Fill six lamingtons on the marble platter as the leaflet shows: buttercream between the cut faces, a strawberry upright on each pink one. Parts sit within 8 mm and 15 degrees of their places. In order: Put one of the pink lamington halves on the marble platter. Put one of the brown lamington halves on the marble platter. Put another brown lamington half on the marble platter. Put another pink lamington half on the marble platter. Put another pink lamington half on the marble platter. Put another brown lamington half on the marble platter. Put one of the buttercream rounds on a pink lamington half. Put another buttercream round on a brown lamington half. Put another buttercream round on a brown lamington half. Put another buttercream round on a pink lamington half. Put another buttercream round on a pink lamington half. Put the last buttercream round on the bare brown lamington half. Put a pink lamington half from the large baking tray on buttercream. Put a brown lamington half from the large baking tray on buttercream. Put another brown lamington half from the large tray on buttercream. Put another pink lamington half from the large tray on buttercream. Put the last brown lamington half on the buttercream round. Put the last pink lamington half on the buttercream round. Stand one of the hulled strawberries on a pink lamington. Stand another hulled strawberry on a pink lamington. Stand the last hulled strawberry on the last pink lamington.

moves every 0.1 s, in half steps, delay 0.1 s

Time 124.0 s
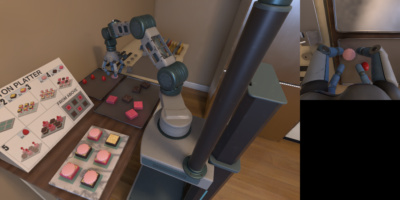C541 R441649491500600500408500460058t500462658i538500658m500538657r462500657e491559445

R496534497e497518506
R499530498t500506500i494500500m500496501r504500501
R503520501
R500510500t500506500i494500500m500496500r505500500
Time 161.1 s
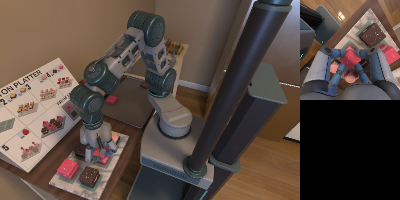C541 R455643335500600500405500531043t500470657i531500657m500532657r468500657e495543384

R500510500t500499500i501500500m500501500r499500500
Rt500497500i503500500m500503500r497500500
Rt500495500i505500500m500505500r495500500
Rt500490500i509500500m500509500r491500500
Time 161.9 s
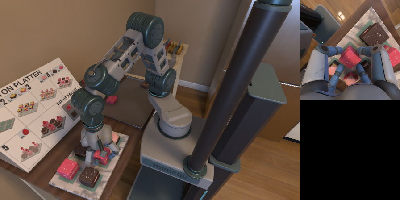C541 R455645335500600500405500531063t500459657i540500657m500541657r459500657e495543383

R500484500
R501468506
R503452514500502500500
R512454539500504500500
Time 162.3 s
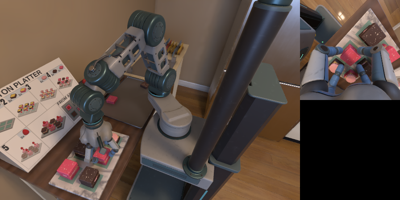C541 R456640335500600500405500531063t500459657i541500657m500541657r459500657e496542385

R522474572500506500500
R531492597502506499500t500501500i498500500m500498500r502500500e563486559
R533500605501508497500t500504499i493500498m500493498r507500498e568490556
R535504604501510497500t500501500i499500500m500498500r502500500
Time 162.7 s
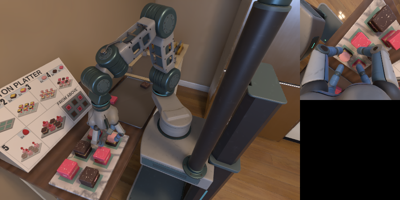C541 R460635351499600500406500535062t500459657i540500657m500540657r460500657e505539395

R533508605500510500500t500503500i495500499m500494499r506500499
R533508605502510499500t500499501i501500501m500500501r500500501
R533508605502512499500t500503499i495500499m500495499r505500499
R532508603502512499500t500501500i500500501m500499500r501500500
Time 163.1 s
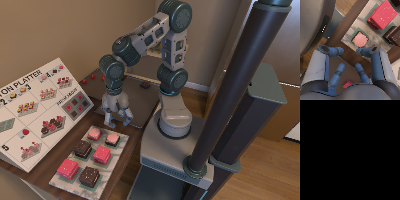C541 R467637373500600499409500542055t500461657i537500657m500536657r464500657e520537406

R532510603502512499500t500504499i495500499m500495499r506500499
R532510603502512499500t500500501i500500501m500500501r500500501
R532510603502514499500i502500501m500503501r497500501
R532510603502514499500r495500501
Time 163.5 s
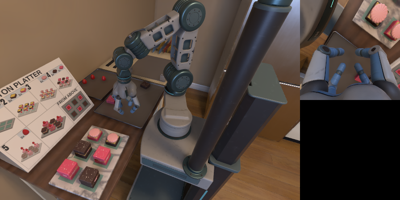C541 R474639395500600499413500550050t500464657i534500657m500533657r467500657e533536411

R532512603502514499500
R532512603502512499500
R532512603502512499500
R532512603502512499500
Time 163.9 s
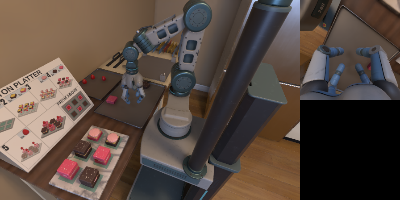C541 R481641417500600499418501558054t500463658i537500658m500536657r463500657e540536410

R532512603501512502500
R532512603503512501500
R532512603502512499500
R531514604502510499500e488512532
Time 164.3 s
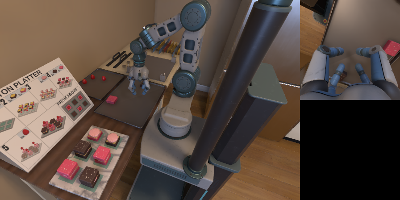C541 R488644439500600499424501565054t500463658i537500658m500536657r463500657e540536411

R531514604503510501500
R533514596503508501500
R524512588503506501500
R516510566502504499500
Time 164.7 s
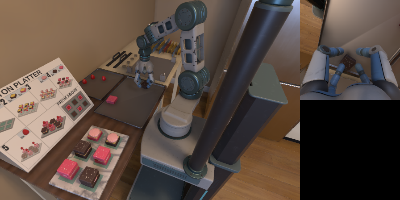C541 R495647460500600499428501569054t500463658i537500658m500536657r463500657e537539419

R512504539
R504500516
hold
hold
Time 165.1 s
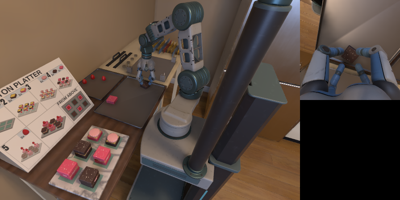C541 R497648467500600500429501570054t500463658i537500658m500536657r463500657e536541424

hold
hold
hold
R497500499
hold
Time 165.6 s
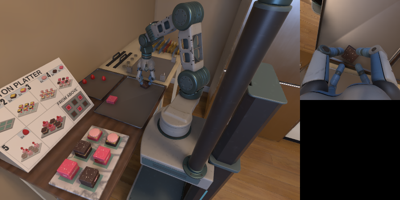C541 R497648467500600500429500570054t500463658i537500658m500536657r463500657e536541424

hold
hold
R500504500500504500500
R499510503501506502500
R499516503501506502500
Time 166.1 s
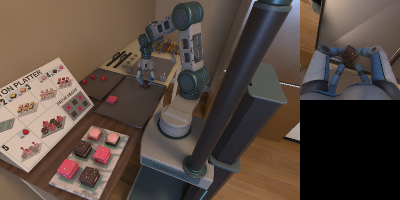C541 R496648467501600500430500571054t500463658i537500658m500536657r463500657e535541424

R500520500
R500526500500502500500
R500530500t500505500i495500500m500495500r505500500
R500522500
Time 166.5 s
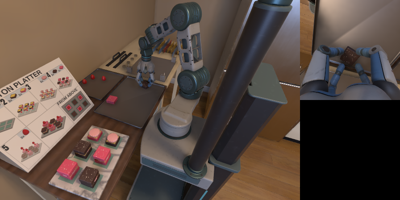C541 R496652468500600500432500573054t500463658i537500658m500536657r463500657e534542426

R500510500t500505500i495500500r505500500
Rt500501500i498500500m500499500r501500500
R500502500t500504499i494500498m500494498r506500498
Rt500506497i490500496m500490496r510500496
hold
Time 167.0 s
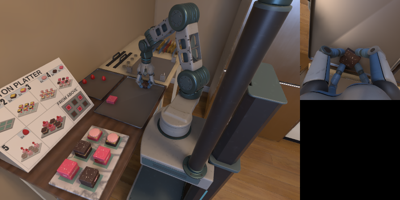C541 R496655468500600500432500573046t500467657i533500657m500533657r467500657e532542427

hold
hold
Rr508500498
Rt500505499m500492498
hold
R501500502
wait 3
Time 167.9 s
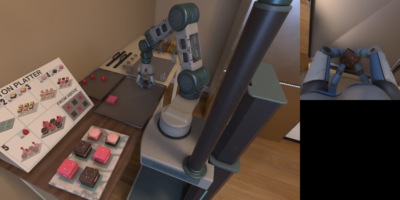C541 R496655468500600500432500573045t500468657i532500657m500532657r468500657e532542427

R500490500
R500478496
R495464482
R489458463498498501500
R478460436498494501500
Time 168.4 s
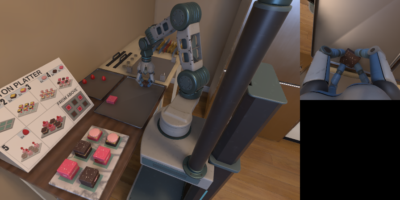C541 R496651466500600501432499573045t500468657i532500657m500532657r468500657e534541424

R473468414499492498500
R468476401499492498500
R468480401500490500500
R470482400498488501500
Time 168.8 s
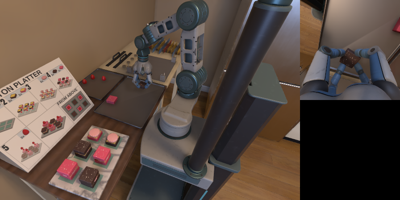C541 R491644450500600500429500570045t500468657i532500657m500532657r468500657e539537415

R470482400497488499500
R467484399497488499500
R467486399499488498500
R469488398499486498500
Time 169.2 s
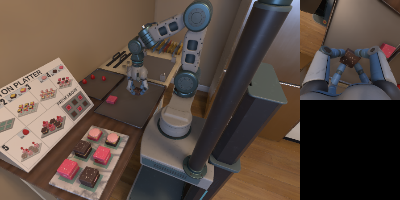C541 R484640429500600500423499564045t500468657i532500657m500532657r468500657e542536410

R469488398498486501500
R467490399498486501500e481502499
R470490400497486499500e470502499
R469492398497486499500
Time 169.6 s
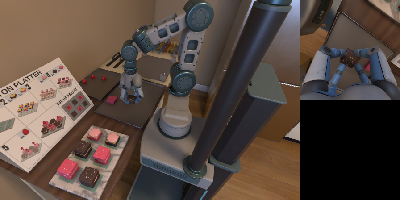C541 R478638408500600501417499556045t500468657i532500657m500532657r468500657e540536410

R465492400498486501500
R467494399498488501500
R470496397497488499500
R469498398497488499500
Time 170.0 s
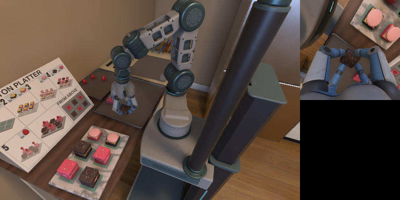C541 R471636387500600500412500548045t500468657i532500657m500532657r468500657e530536409

R467500399498490501500
R469502403498492501500
R472506413498492501500
R479506438
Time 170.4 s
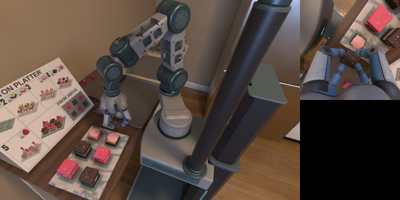C541 R465636365500600500409500541045t500468657i532500657m500532657r468500657e516537403

R489504465
R497500486
hold
hold
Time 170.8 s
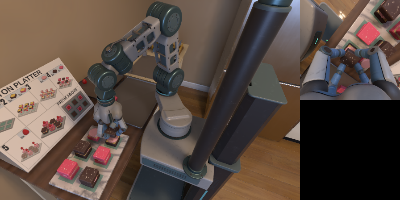C541 R462637356500600500408500539045t500468657i532500657m500532657r468500657e510538399

Ri493500498m500492497r508500497
hold
R500504500500502500500
R498508501502508499500
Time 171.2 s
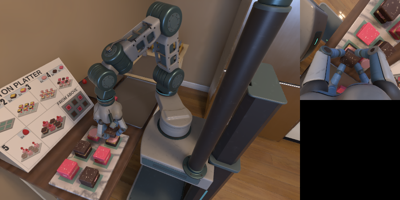C541 R462637356500600499408500539045t500468657i532500657m500532657r468500657e510538399

R498512501502512499500
R498518501500510500500
R501524502500506500500
R501530502
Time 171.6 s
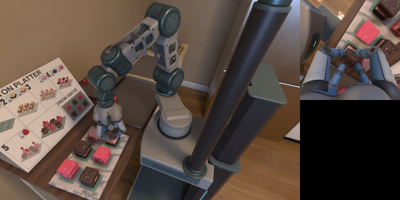C541 R462639356500600500411500545044t500468657i532500657m500531657r468500657e509539398

R500528500t500502500i496500499m500496499r504500499
R500518500t500501500i499500500m500500501r500500501
R500506500t500498500i502500500m500502500r498500500
R500502500t500496500i504500500m500504500r496500500
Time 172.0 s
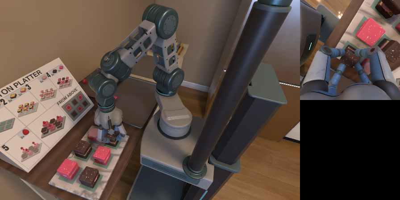C541 R462645356500600500411500546046t500467657i532500657m500532657r467500657e507540396

Rt500492500i508500500m500508500r493500500
Rt500493500m500508500r493500500
Rm500505500
R500498500
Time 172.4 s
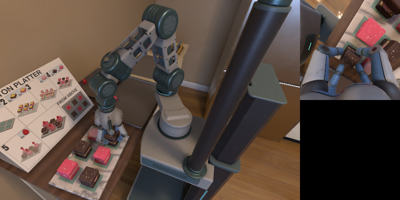C541 R462645356500600500411500546059t500460657i539500657m500539658r461500658e507540396

R500488500
R499476503
R497460515
R493452536500498500500
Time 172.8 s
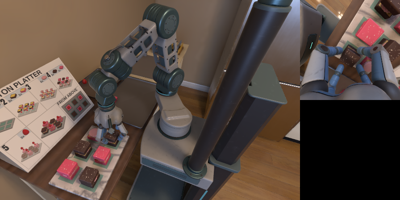C541 R462643357500600500411500546063t500459657i541500657m500541657r459500658e508539397

R488462569500496500500
R482484595500492500500i499500500m500499500r501500500
R479502610502490499500t500504500i494500499m500494499r506500499
R478510613502490499500t500500501i499500500m500499500r501500500
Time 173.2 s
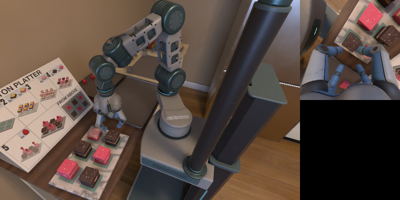C541 R459635369500600499410500543063t500459657i541500657m500541657r459500658e514538404

R479516610500490500500t500503499i495500499m500495499r505500499
R479518610501488502500t500499500i501500500m500502500r499500500
R479522610501488502500t500500499
R481524609502488499500t500499501
